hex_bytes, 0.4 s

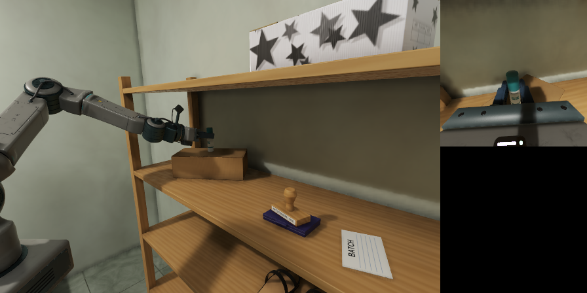R -52 160 916, 82 21 54, 55 0 -83, 24. Camera 321, -1 22 98, 100 4 0

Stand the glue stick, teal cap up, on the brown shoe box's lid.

7DF7FD80480180580CD1A
